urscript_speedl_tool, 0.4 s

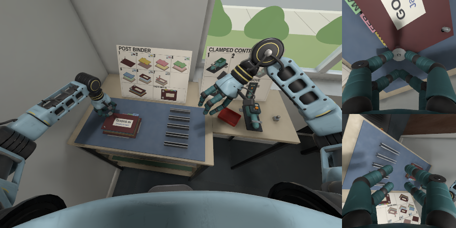R 131 376 271, -53 82 -21, -76 -57 -31, 19, tips 19 -18 131, 19 18 131, -19 18 131, -19 -18 131. L -349 585 399, -7 100 5, -64 0 -77, 18, tips 19 17 130, 19 -17 130, -19 -4 126, -19 6 126. Base. Camera 651, 0 84 54, 100 0 0

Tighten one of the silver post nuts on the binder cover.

speedl(in_tool([0.000, 0.000, 0.000, 0.00, 0.00, 0.00]), a=5) # right
rq_move(211) # right
set_thumb([0.000, 0.000, 0.000]) # right
set_index([0.000, 0.000, 0.000]) # right
set_middle([0.000, 0.000, 0.000]) # right
set_ring([0.000, 0.000, 0.000]) # right
speedl(in_tool([0.000, 0.000, 0.000, 0.01, -0.01, 0.01]), a=5) # left
rq_move(245) # left
set_thumb([0.002, 0.055, 0.029]) # left
set_index([-0.009, -0.085, 0.060]) # left
set_middle([0.000, -0.052, 0.036]) # left
set_ring([0.000, 0.052, 0.036]) # left
set_base([0.000, 0.000, 0.000])
